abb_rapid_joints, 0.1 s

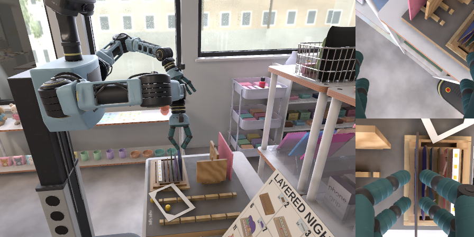R joints 96 13 -109 92 -89 94 77, 434 -75 163, 0 -38 -92, -100 -2 1, 9, tips 19 -12 131, 19 13 131, -19 13 131, -19 -12 131. L joints -38 115 41 122 -71 47 -97, 479 187 303, 36 -42 -83, -78 -62 -3, 112, tips 19 66 131, 19 -66 131, -19 -66 131, -19 66 131. Torso joints 831. Base. Camera 352 -891 637, 8 92 -39, 99 -10 -2
T_ROB_R: MoveAbsJ [95.9,12.7,-108.9,92.3,-89.3,94.2,76.9], vmax, fine, tool0;
T_ROB_R: g_MoveTo 9.4;
T_ROB_R: Set_thumb [18.6,-12.4,130.7];
T_ROB_R: Set_index [18.6,13.2,131.1];
T_ROB_R: Set_middle [-18.6,12.6,130.8];
T_ROB_R: Set_ring [-18.6,-12.4,131.0];
T_ROB_L: MoveAbsJ [-37.8,114.9,41.1,121.8,-71.0,46.9,-96.6], vmax, fine, tool0;
T_ROB_L: g_MoveTo 111.7;
T_ROB_L: Set_thumb [18.6,66.0,131.1];
T_ROB_L: Set_index [18.6,-66.1,131.0];
T_ROB_L: Set_middle [-18.6,-66.1,131.0];
T_ROB_L: Set_ring [-18.6,66.1,131.1];
Set_torso [830.9];
Set_base [0.0,0.0,0.0];

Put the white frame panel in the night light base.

T_ROB_R: MoveAbsJ [100.8,21.0,-107.8,101.7,-92.7,90.3,76.7], vmax, fine, tool0;
T_ROB_R: g_MoveTo 9.6;
T_ROB_R: Set_thumb [18.7,-12.6,130.8];
T_ROB_R: Set_index [18.6,12.5,130.8];
T_ROB_R: Set_middle [-18.6,12.1,130.9];
T_ROB_R: Set_ring [-18.6,-12.3,131.0];
T_ROB_L: MoveAbsJ [-38.1,115.0,40.8,122.0,-71.6,46.3,-96.3], vmax, fine, tool0;
T_ROB_L: Set_thumb [18.6,66.1,131.0];
T_ROB_L: Set_index [18.6,-66.2,131.0];
T_ROB_L: Set_middle [-18.6,-66.2,131.0];
T_ROB_L: Set_ring [-18.6,66.2,131.0];
Set_torso [834.7];
